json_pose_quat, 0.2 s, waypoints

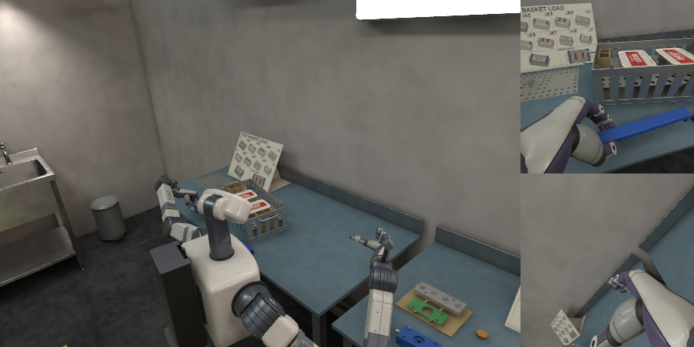R 534 -132 264, 3 100 6, 99 -3 -13, 96, tips 15 -12 123, 21 106 124, 4 106 125, -13 107 122, -28 104 102. L 197 770 65, 15 -52 -84, -96 -27 0, 17, tips 15 -31 124, 23 -63 125, 6 -63 125, -10 -43 56, -22 -42 51. Base. Camera -250 -949 1013, 40 82 -41, 88 -47 -9
{"right": {"position": [0.534, -0.132, 0.264], "rotation": [0.539, -0.524, -0.443, -0.488], "gripper": 0.096, "thumb": [0.015, -0.012, 0.123], "index": [0.021, 0.106, 0.124], "middle": [0.004, 0.106, 0.125], "ring": [-0.013, 0.107, 0.122], "little": [-0.028, 0.104, 0.102]}, "left": {"position": [0.197, 0.770, 0.065], "rotation": [0.171, 0.763, -0.582, 0.225], "gripper": 0.017, "thumb": [0.015, -0.031, 0.124], "index": [0.023, -0.063, 0.125], "middle": [0.006, -0.063, 0.125], "ring": [-0.010, -0.043, 0.056], "little": [-0.022, -0.042, 0.051]}, "base": [0.000, 0.000, 0.000]}

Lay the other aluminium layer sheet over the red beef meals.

{"right": {"position": [0.534, -0.133, 0.264]}, "left": {"rotation": [0.170, 0.762, -0.582, 0.226], "gripper": 0.002, "thumb": [0.017, -0.049, 0.118], "index": [0.022, -0.053, 0.122], "middle": [0.005, -0.053, 0.121], "ring": [-0.011, -0.043, 0.055], "little": [-0.022, -0.042, 0.050]}}
